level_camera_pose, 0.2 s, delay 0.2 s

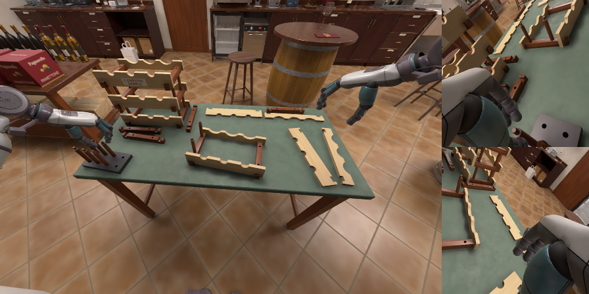R 400 317 425, 0 100 0, -57 -1 82, 84, tips 21 5 153, 30 110 155, 6 110 154. L -505 463 420, 0 100 0, -78 0 -62, 28, tips 22 -33 153, 29 -81 155, 6 -82 155. Base. Head 5 50. Camera 592, 0 77 64, 100 0 0
R600579356500600500443499582084t500500500i500500500m500500500 L374616355500600500422500438028t500500500i500500500m500500500 B500500500 E500500

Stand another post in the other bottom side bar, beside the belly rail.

R600579356500600500443499582085 L374621355500600501422500438013t499494500i500511500m500510500
